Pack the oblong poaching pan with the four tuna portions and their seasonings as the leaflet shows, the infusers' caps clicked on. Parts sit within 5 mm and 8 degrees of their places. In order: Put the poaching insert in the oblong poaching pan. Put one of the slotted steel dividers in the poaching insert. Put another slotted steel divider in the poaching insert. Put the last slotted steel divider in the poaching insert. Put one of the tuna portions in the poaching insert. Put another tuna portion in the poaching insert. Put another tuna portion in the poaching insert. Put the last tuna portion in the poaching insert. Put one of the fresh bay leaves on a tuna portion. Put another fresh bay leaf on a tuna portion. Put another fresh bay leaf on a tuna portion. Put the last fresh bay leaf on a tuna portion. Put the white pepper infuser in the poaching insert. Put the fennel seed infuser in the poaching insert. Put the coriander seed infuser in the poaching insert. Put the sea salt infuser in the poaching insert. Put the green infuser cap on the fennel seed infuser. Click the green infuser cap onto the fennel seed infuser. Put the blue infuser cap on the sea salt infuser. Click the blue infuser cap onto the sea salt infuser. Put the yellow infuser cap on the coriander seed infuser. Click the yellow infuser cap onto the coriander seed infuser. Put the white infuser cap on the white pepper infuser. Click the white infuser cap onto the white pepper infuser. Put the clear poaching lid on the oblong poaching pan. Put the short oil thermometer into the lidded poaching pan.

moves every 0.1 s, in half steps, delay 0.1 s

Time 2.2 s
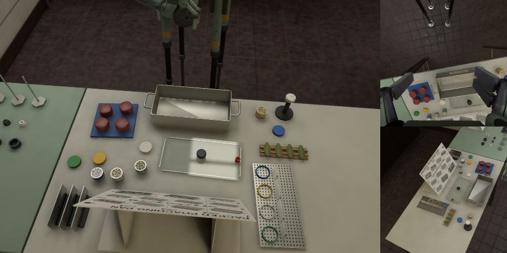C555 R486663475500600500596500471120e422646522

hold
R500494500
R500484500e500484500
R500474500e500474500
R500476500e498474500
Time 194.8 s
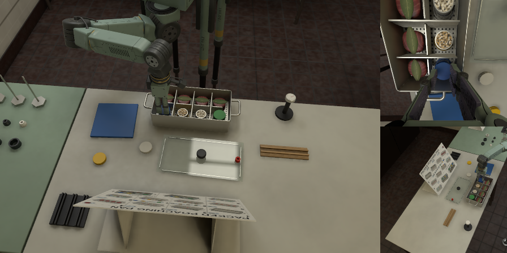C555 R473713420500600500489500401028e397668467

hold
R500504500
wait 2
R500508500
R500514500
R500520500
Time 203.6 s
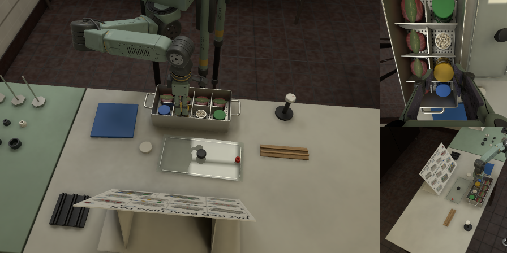C555 R490710418500600500489500401045e409663456

R500526500
R500516500
hold
R500502500500500500504
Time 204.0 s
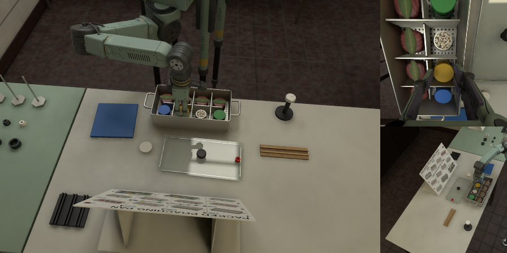C555 R490714418500600500489500401045e408665455

hold
hold
R500494498
R500490498
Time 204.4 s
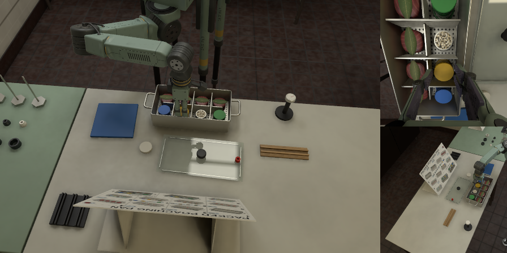C555 R490713418500600500489500401049e408665455

R500490500
hold
hold
R500500500500500500479
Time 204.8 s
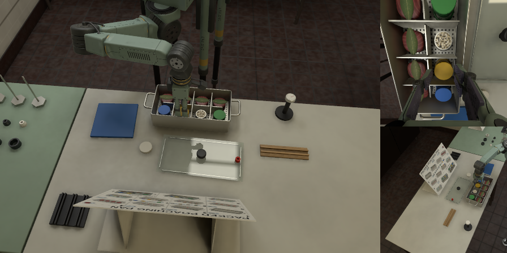C555 R490712418500600500489500401049e408665455

hold
hold
hold
hold
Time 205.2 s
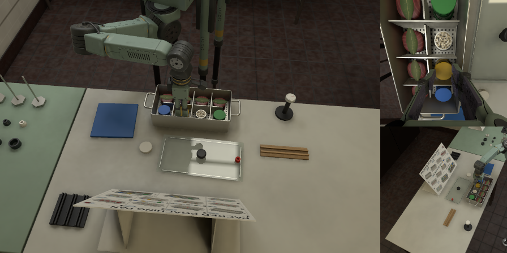C555 R490712418500600500489500401028e408665455

hold
hold
R500504500
R500508500
R500508498
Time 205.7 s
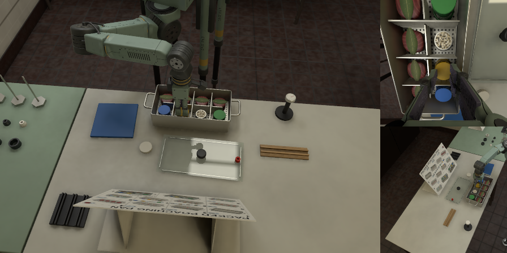C555 R490713418500600500489500401028e408665455

R500506498
R500504500
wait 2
R500510500
R500514500
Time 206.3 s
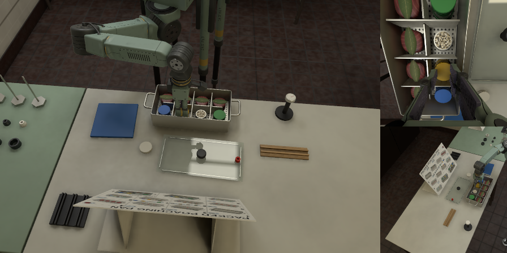C555 R490713418500600500489500401028e408665455

R500520500
R500524500
R500528500
R500530500
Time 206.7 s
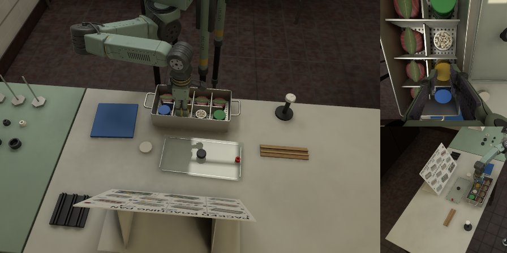C555 R490714418500600499489499401028e408665455

R500530500
hold
hold
R500510500
R500490500
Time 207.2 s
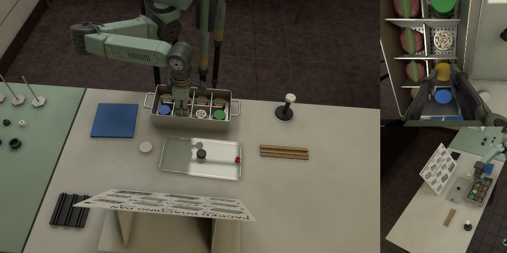C555 R490714418500600499489499401028e408665455

R500468500
R498446498
R489446489
R474456474500500500530
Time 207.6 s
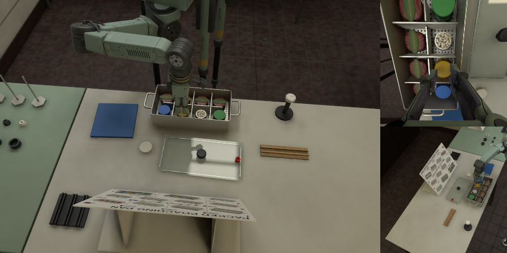C555 R490708418500600500489500401028e409663456

R453466455
R438474438
R427492427500498502500
R422512423
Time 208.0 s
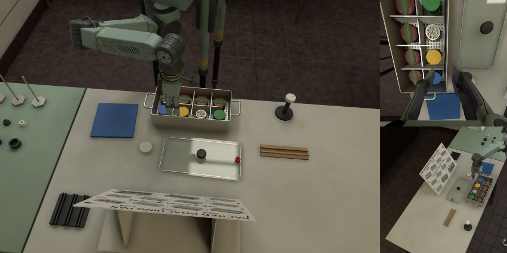C555 R479700408501600500489500401046e407662458

R423532425
R429544431
R438556440
R450560449
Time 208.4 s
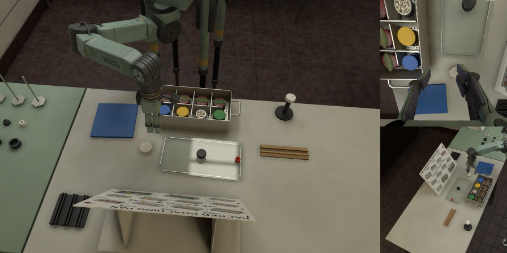C555 R464706393500600501490501401058e405669457

R466556466
R479550479
R491536491
R498524496
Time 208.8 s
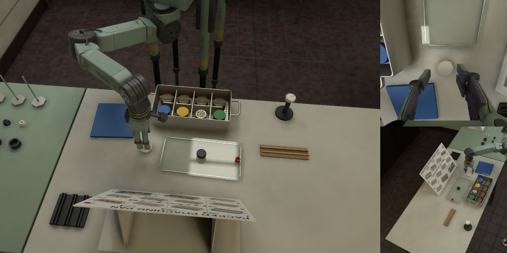C555 R458717387500600500490500401058e403674457

R500512498
R500504500
hold
hold
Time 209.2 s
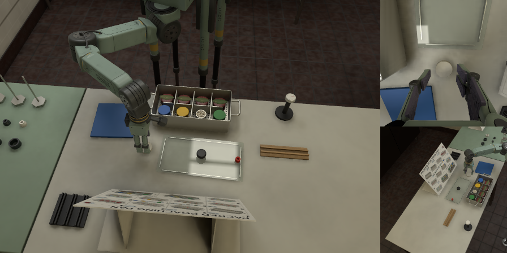C555 R458719387500600500490500401058e403675457

hold
R500516498
R498532498
R498536500
R498524500
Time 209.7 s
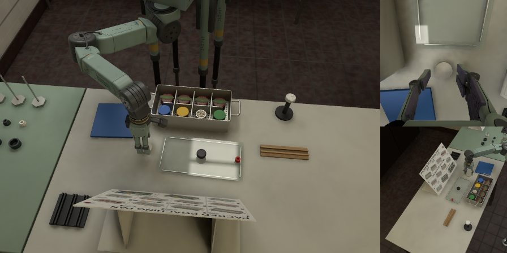C555 R457723387500600500490500401058e402677457

R500512500
hold
hold
R500498500500498500485
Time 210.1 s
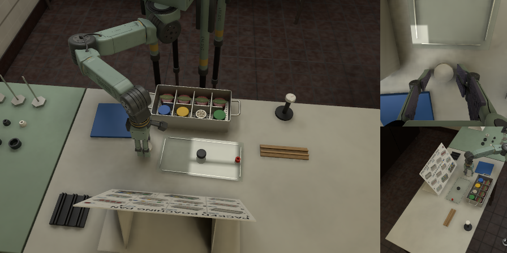C555 R457726387500600500490500401058e402678457

hold
hold
hold
hold
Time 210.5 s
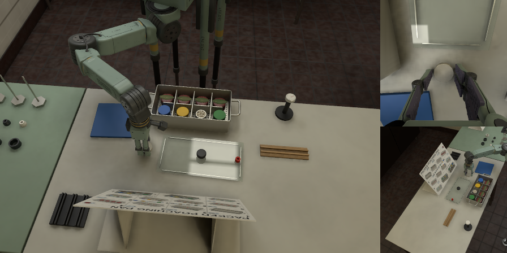C555 R457726387500600500491500400045e402678457

hold
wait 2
R502484500
R504466502
R517446511
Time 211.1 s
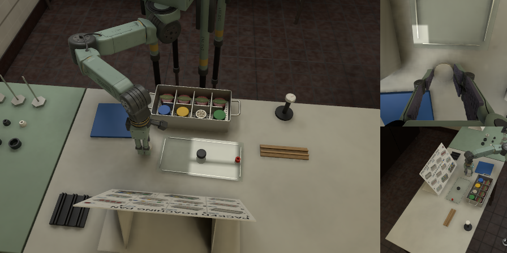C555 R458724387500600500491500400045e402677457

R529436520500502500500
R548424529
R561422536
R569426543
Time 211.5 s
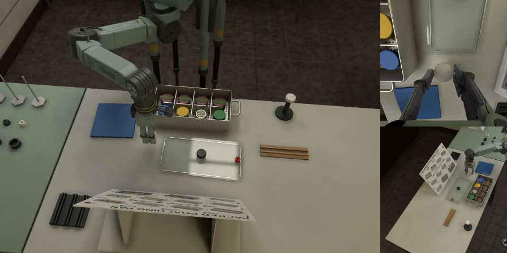C555 R466708392500600499490499401045e406668456

R575432547
R580446551
R586460552
R590478554
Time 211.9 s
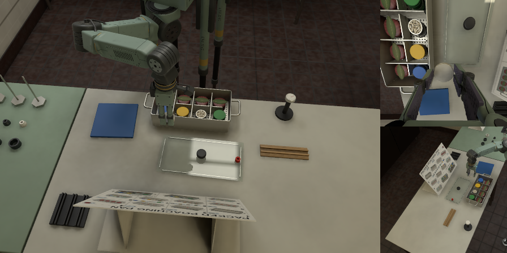C555 R483696402499600499490499401045e413660454

R590494556
R584512552502502498500
R573526545
R557534534
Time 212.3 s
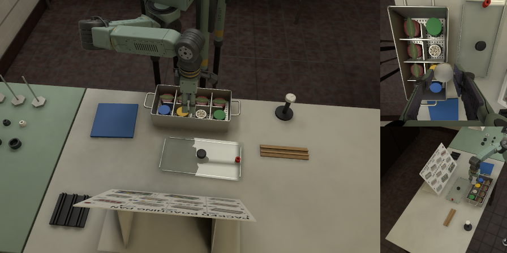C555 R500698413500600500489500401045e420656449

R540534525
R525528516
R513518507
R504510502
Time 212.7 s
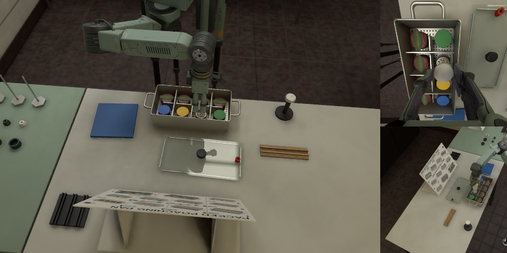C555 R506703417500600500489500401045e422657447

hold
hold
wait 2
R504506500
R508512499
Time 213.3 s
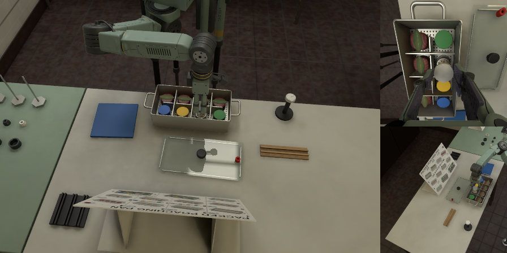C555 R506704417500600500489500401045e422658447

R508522499
R502530500
R500534500
R500534500
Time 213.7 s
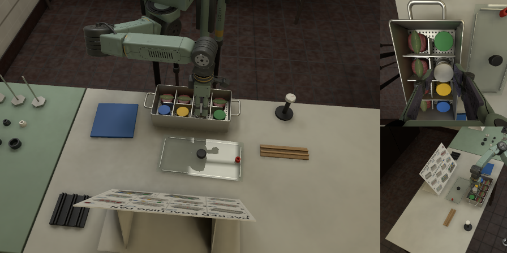C555 R507709417500600500489500401045e422660446

R500526500
R500516500500498500500
hold
R500502500500500500503
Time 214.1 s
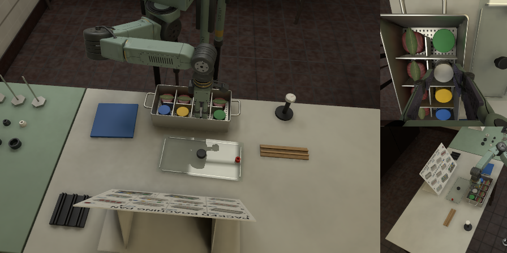C555 R507713417500600500490500401045e422662445

hold
hold
R498494500
R498490500
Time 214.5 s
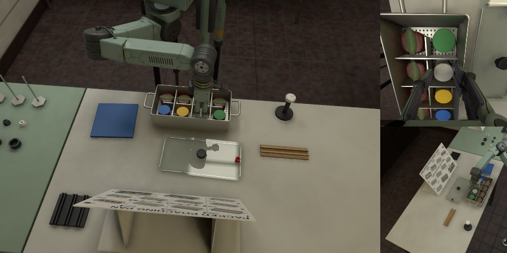C555 R507713417500600500489500401048e422661445

R498492500
hold
hold
R500500500500500500480
hold
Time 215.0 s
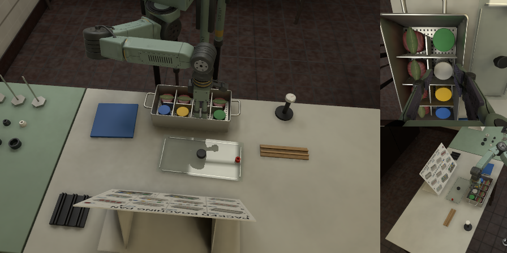C555 R507712417500600500489500401048e422661445

hold
hold
hold
hold
